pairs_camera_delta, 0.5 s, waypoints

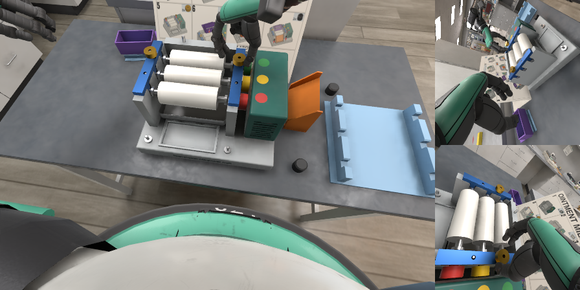R 37 -195 413, 1 40 92, -83 -50 23, 43, tips 16 16 124, 24 74 125, 6 73 125, -10 40 61, -22 39 55. L -343 -210 361, 16 -7 99, -99 5 16, 37, tips 15 -21 124, 23 -73 126, 6 -73 125, -10 -40 66, -22 -39 60. Base. Head 9 60. Camera 1298, -2 -41 -91

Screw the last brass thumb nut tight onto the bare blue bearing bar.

R: position x=-5 y=-4 z=-1 rotation rx=-0.2 ry=-2.2 rz=-5.0 grip=+19 thumb thumb_x=+0 thumb_y=-9 thumb_z=-1 index index_x=+0 index_y=+10 index_z=+0 middle middle_x=+0 middle_y=+12 middle_z=+0 ring ring_x=+0 ring_y=+0 ring_z=+5 little little_x=+1 little_y=-1 little_z=+4 | L: position x=+0 y=+0 z=+0 grip=+1 thumb thumb_x=+0 thumb_y=+0 thumb_z=+0 index index_x=+0 index_y=+0 index_z=+0 middle middle_x=+0 middle_y=-1 middle_z=+0 ring ring_x=+0 ring_y=+0 ring_z=+0 little little_x=+0 little_y=+0 little_z=+0 | base forward=+0 left=+0 turn_left=+0.0
